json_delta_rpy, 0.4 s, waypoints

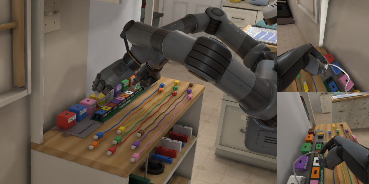R 571 -155 77, 65 -9 -76, -34 -92 -19, 3, tips 15 33 123, 25 59 125, 6 45 63, -14 43 57. L 615 158 143, 52 -36 -77, -34 -92 20, 1, tips 10 -33 124, 24 -56 126, 6 -45 63, -13 -42 57. Base. Camera 163 1356 607, 24 -91 -34, -95 -28 8

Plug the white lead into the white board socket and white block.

{"right": {"position": {"x": -0.4, "y": 0.7, "z": -8.7}, "rotation": {"roll": 0.1, "pitch": 0.2, "yaw": 0.2}, "grip": 0.00, "thumb": {"thumb_x": 2.9, "thumb_y": 8.5, "thumb_z": -2.0}, "index": {"index_x": -1.0, "index_y": -9.4, "index_z": -3.2}, "middle": {"middle_x": 0.0, "middle_y": 0.0, "middle_z": -0.1}, "ring": {"ring_x": 0.1, "ring_y": 0.0, "ring_z": -0.1}}, "left": {"position": {"x": 0.0, "y": -0.6, "z": -0.1}, "rotation": {"roll": 0.1, "pitch": -0.1, "yaw": 0.0}, "grip": 0.00, "thumb": {"thumb_x": 6.0, "thumb_y": -15.0, "thumb_z": -4.0}, "index": {"index_x": -1.1, "index_y": 16.2, "index_z": -6.3}, "middle": {"middle_x": 0.0, "middle_y": 0.0, "middle_z": -0.1}, "ring": {"ring_x": 0.0, "ring_y": -1.0, "ring_z": 0.0}}}
